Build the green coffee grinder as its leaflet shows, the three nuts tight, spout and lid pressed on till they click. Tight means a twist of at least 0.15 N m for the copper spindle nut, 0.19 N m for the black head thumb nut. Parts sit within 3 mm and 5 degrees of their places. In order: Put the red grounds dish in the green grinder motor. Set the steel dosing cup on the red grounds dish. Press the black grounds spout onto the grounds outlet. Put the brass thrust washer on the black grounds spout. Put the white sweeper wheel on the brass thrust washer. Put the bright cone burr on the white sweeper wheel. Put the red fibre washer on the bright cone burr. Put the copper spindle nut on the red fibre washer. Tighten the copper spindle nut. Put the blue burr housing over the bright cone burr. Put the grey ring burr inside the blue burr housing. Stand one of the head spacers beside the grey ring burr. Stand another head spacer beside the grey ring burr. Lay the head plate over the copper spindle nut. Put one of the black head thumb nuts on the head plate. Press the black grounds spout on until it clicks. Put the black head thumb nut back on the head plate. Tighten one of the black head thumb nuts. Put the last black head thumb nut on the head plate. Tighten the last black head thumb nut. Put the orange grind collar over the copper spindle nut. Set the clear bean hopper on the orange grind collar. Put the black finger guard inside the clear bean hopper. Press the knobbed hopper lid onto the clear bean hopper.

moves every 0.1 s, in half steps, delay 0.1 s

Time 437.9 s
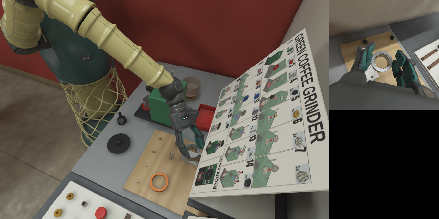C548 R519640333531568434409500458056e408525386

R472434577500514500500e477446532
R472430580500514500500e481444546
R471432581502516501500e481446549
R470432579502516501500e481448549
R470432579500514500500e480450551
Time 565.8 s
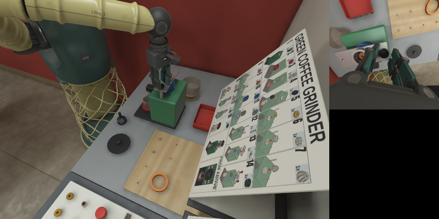C548 R491615390500600500434500424034e379529357

R500500500498402499500e500544472
R499500502498402499500e503542474
R499500502499402502500
R500500500499402502500e503538480
R502502501500402500500
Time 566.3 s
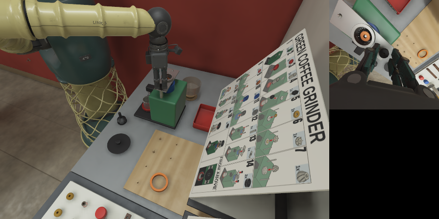C548 R491614390500600500522500403034e379540351

R500502500500402500500e503542480
R499500502500400500500
R499500502500402500500e503536484
R502500501500402500500e504538485
R501502498500400500500
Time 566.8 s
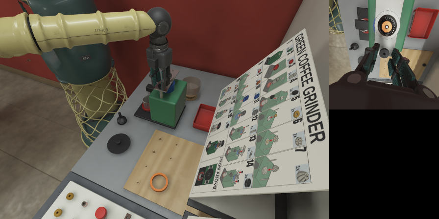C548 R491614390500600500592500460034e380551346

R500502500500400500500e504534488
R499498502498402499500
R499500502500402500500e505530491
R500500500500402500500e505532491
R502502501500400500500e506532492
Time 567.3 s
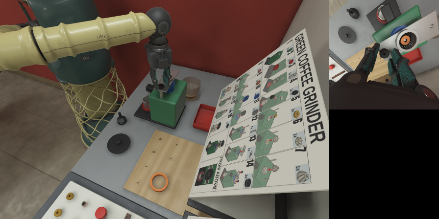C548 R491614390500600500586500550034e380559343

R500500500500400500500e505528494
R500502500500408500500e505526494
R500514500500430500500
R502522501498456499500
R499516502500480500500e503516497
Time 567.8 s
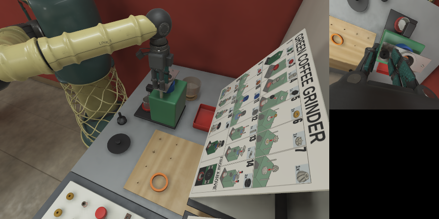C548 R491616390500600500524500597034e381565342

R499504502500494500500
hold
R500500500500500500466
hold
hold
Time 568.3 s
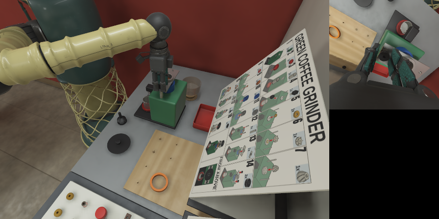C548 R491618390500600500519500598025e381567341

hold
R501498498500512500500
R501498498500550500500e497486503
R501500498500586500500e496480505
R501498498500602500500e498476506
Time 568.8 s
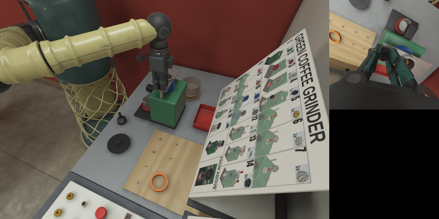C548 R491618390500600500542500591024e381564342

R501498498500606500500e497470507
R501498498500606500500e497470507
R501498498500606500500e497472507
R501498498500606500500e497468510
R500498497499606502500e496464512
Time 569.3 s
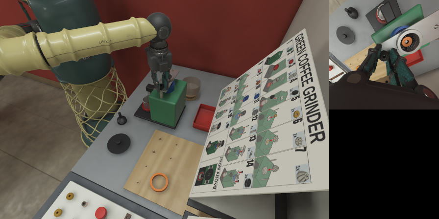C548 R491618391500600500599500515024e380557344

R500498497499606502500e497464513
R500498497499606502500e497464513
R498498499499606502500
R498498499499606502500e499462517
R498498499502606501500
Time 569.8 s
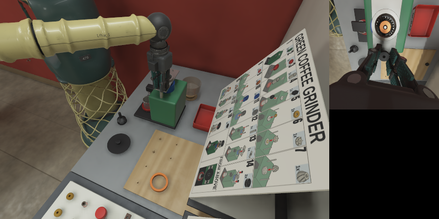C548 R491618390501600500566499425024e379547348

R498498499502606501500e499460520
R498498499500606503500e501460521
R498498499500606503500e501458524
R498498499502606501500e500456526
R500498500500606500500e500456528
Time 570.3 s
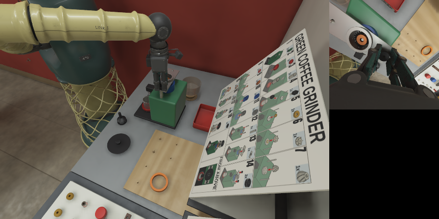C548 R491618390500600500473500404024e379536354

R499498502500606500500
R499498502502604501500e502454532
R499498502500604500500e502458532
R499498502500606500500
R499498502500606500500e503450544
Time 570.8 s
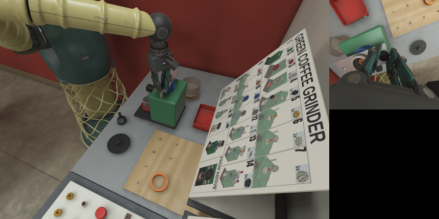C548 R491618390500600500404500471024e380523363

R500498503500604500500
R500498503500604500500e508452550
R502498501500594500500
R502498501500556500500
hold
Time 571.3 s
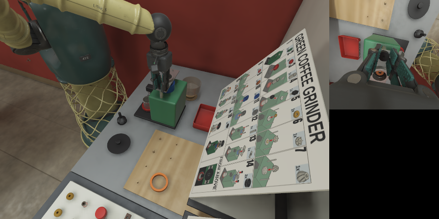C548 R491618390500600500418500558024e382512375

hold
R502496501500500500515
R502496501500500500509
hold
hold
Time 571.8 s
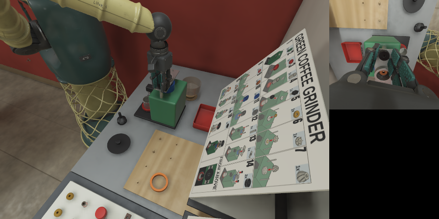C548 R491618390500600500421500561033e382512375

hold
R500492500500490500500e496506489
R500480500500474500500e491508483
R500480500500448500500e488518473
R499492502500422500500e490534461
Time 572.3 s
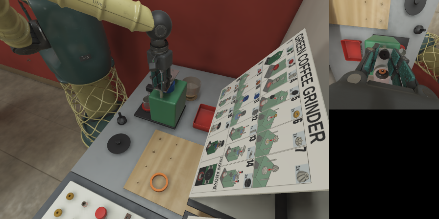C548 R491615390500600500413500549033e381514372

R499500502500406500500e492544455
R500502500500402500500e495546455
R500500500500402500500e498546458
R500500500500402500500e498546460
R502500501500402500500e499546466
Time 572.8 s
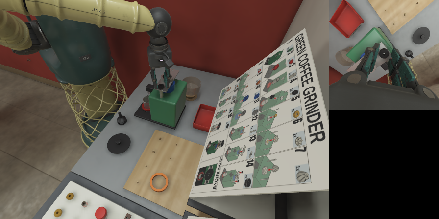C548 R491615390500600500407500463033e379526360

R500500500498402499500e499546469
R499500502498400499500
R499502502500400500500e501542473
R502500501499402502500e504546473
R501502498499402502500
